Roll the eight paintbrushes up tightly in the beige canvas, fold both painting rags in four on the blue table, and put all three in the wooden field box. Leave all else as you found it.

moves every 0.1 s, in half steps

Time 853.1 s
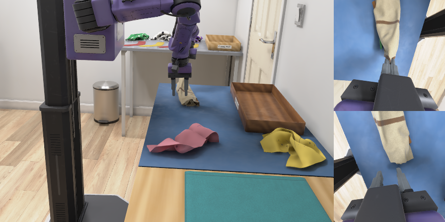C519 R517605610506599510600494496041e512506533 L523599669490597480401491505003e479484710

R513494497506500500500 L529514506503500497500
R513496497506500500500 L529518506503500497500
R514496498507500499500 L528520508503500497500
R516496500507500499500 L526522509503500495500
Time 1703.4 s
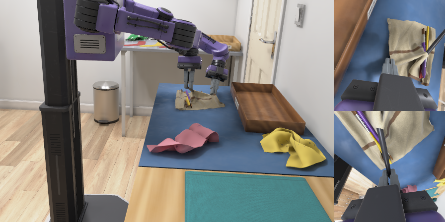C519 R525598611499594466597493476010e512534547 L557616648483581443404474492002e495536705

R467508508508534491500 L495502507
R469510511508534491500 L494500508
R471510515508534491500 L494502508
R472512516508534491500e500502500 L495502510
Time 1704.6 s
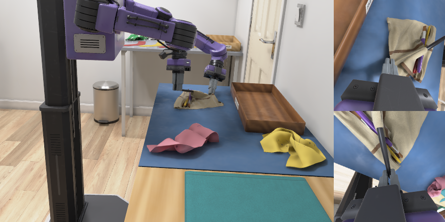C519 R514602615499597476576485436010e512535546 L555616651483580443404474492002e493536707

R487496488
R487494488
R488494486
R489494488
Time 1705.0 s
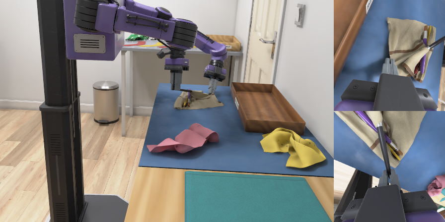C519 R512601613499597476576485436011e512533544 L556616651483580443404474492002e493536707

R491496489
R491496492
hold
R497498497
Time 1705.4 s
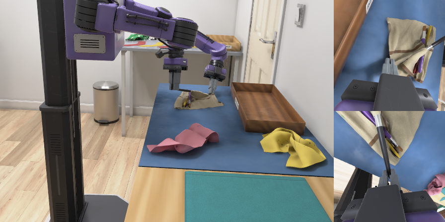C519 R510601612499597476576485436011e512533542 L556616651483581443404474492002e493536707

hold
hold
hold
hold
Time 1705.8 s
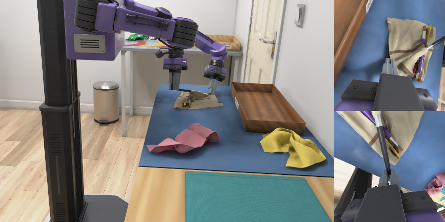C519 R510601611499597476576485436011e512533542 L556616651483581443404474492002e493536707

hold
hold
hold
hold
R497500500
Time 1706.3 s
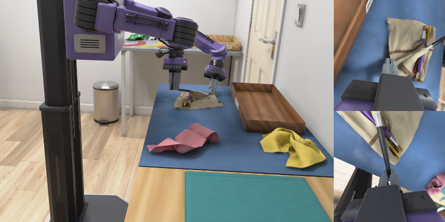C519 R510601611499597476576485436011e512533542 L556616651483581443404474492002e493536707

R495498497
R491496492e499506490
R489494488e501502486 Le496508501
R487494485
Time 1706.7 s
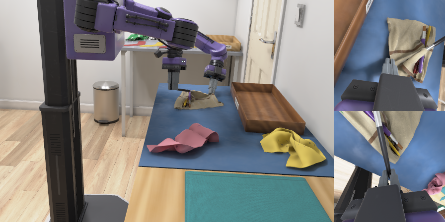C519 R509600610499597476576485436011e512533541 L556616651483580443404474492002e493536707

R486494483
R484494485
R483492483
R483492483
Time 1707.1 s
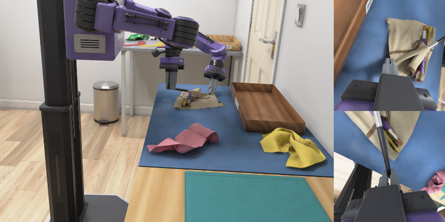C519 R506599607499597476576485436011e513532538 L556616651483580443404474492002e493537707

R483492483
R483492483
R484492482
R484492482e500498482
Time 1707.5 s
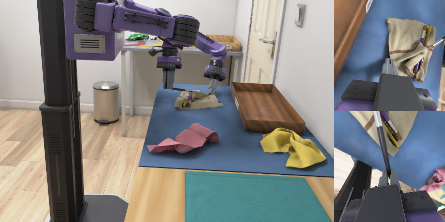C519 R503598605499597476576485436011e513530536 L556616651483581443404474492002e493537707

R483494483
R483494483
R483494483
R484492485
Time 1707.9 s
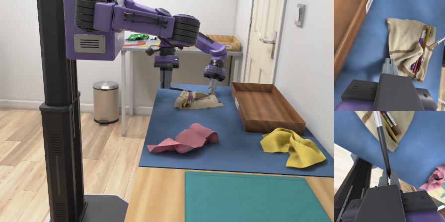C519 R501597602499597476576485436011e513529533 L556616651483581443404474492002e493537707

R485494486
R489494491
R493496492
R496498495
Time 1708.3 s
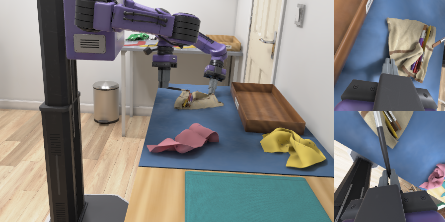C519 R499596600499597476576485436011e513528532 L556616651483581443404474492002e493537707

hold
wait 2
R504500499
R510500499503496500500 L500498500
R520500499504490502500 L502496499
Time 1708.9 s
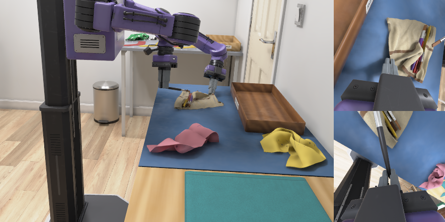C519 R499596600499597476576485437011e513528531 L556616651483581443404474492002e493537707

R528500499507484502500e496518480 L505494496
R540500497508480503500e493526474 L506492495
R546500497510476502500e491532468 L508490493
R550502496511474504500e491526471 L508490493
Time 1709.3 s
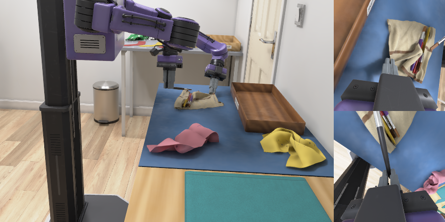C519 R505596600500598480583489445011e512532527 L556615650483581443404474492002e493537707

R548502498511472504500e490524474 L508490491
R548502498511472504500e489526472 L508492491
R548504498511472504500 L508492491
R548504498511472504500 L509494492
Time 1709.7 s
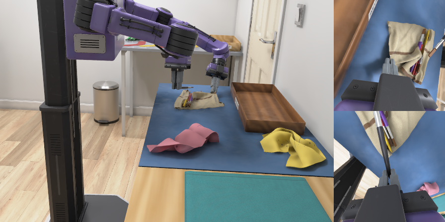C519 R514596599500599487591495458011e510536523 L558614649483580443404474492002e494536706

R546504497511472504500 L509496492
R541504499511472501500 L509498489
R540504503510472499500e489526488 L509498489
R536508505510472499500 L508498488
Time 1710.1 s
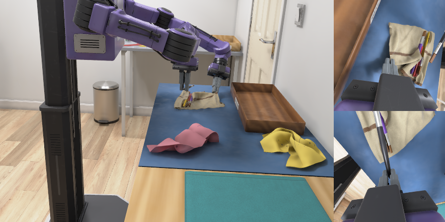C519 R521597599500600493596498474011e509540520 L559613647483580443404474492002e496536704

R535510509510472499500 L509500489
R535512512510472499500 L506500489
R534514515510472499500 L506502489
R533516519510472499500 L506502489
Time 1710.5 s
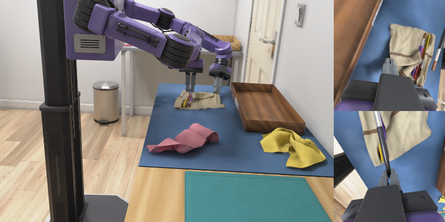C519 R527599601500600498600499490011e508544520 L561613645483581443404474492002e497537702

R533516519510472499500e492528512 L508502488
R529516518509474498500 L506502489
R526512517507478499500 L505502490
R517510514504484499500 L503502492
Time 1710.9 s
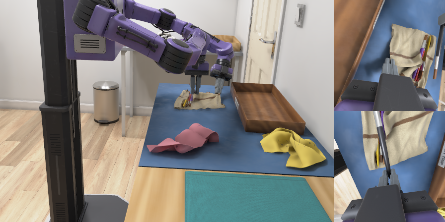C519 R532601604500600503600499504011e507548522 L562613644483581443404474492002e498537700

R514506509504490499500
hold
hold
L500500500
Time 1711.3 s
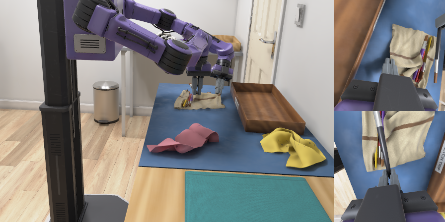C519 R534602606500600505599499510011e506549523 L562614643483581443404474492002e498537700

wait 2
L499498498
R499500498 L497494497500502500500
R497500500500504500500 L498490494499504498500
R496502498500506500500 L496486490499506496500
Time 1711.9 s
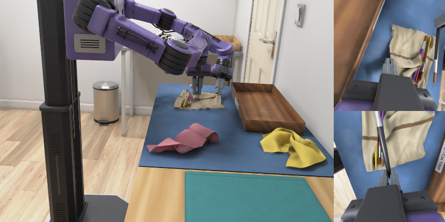C519 R534603606501600505600499510011e506549523 L562613643483581443404474493002e498537700

R496502498500508500500 L495482486498508494500
R496502495500508500500 L494480484498508494500
R495502497500508500500 L496480483498508494500
R495502497501508502500 L496482480498510494500
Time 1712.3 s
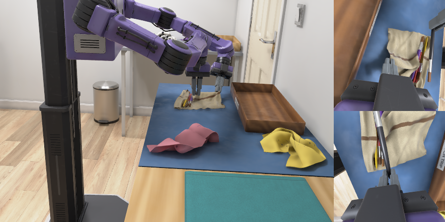C519 R533603605501600505600499505011e506549522 L561610640483580443403478497002e498535701

R496502498501508502500 L496486480499510493500
R496502498501510502500 L496490477499510493500
R496502498500510500500e496506498 L497494476498510494500
R495502497500510500500 L499498474498510494500
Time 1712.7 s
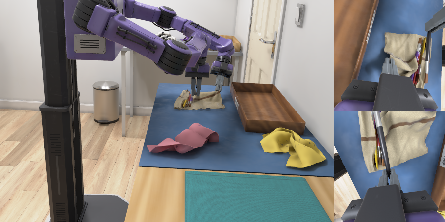C519 R532603605501600506600499499011e506549522 L561608637483581443402481503002e499535701

R495504497500510500500 L498500473498510494500
R496504495498510501500 L498502470498508494500
R495504497498508501500 L499502469498508494500
R496502498500508500500 L499504469496508493500
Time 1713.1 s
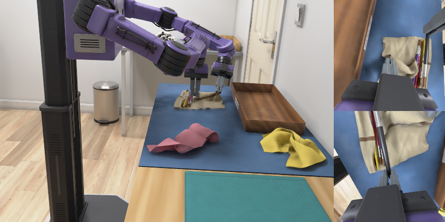C519 R532604604501600505600500494011e506549521 L561608632483580443402484508002e500535699

R496502498500508500500 L500504473498510491500
R496502495500510500500 L501508480499508493500
R495502497500510500500 L505512485499506496500
R495502497501510502500 L509520489
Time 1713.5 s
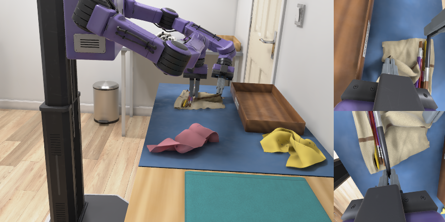C519 R531604604501600505599500488011e505549521 L561609628483581443402489514002e501536696

R496502498501508502500 L512522492e504522480
R497502497500506500500 L512520495
R497502497500504500500 L507516496
R499502498500504500500 L506510500
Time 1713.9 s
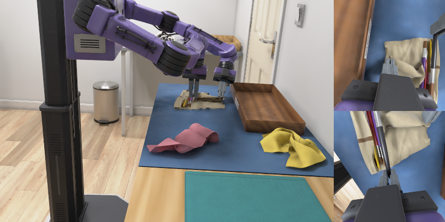C519 R530605603501600505599500484011e505549520 L563613627483580443402489514002e502539693

hold
hold
hold
R498500501 L502500499
R500502503 L503500497
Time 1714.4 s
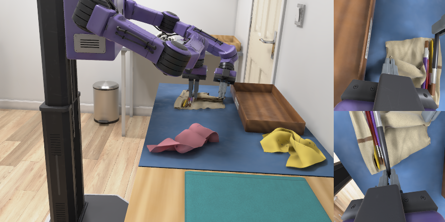C519 R530605603501600506599500483011e505549520 L563614627483580443402489514002e502539693

R501506507 L506502498
R504510510500498500500 L509502498
R503514513 L510502496
R503514513502498499500e496516511 L510500496
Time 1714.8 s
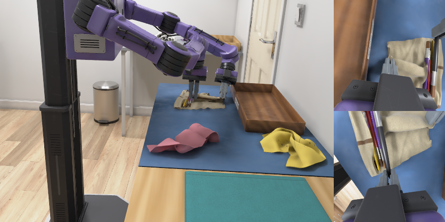C519 R530607605500600505599500484011e505550521 L565614626483580443402489514002e503540691

R502516511503498500500 L510500496
R501516510 L510500496
R501518507503498500500 L509500498
R501518507 L506502498
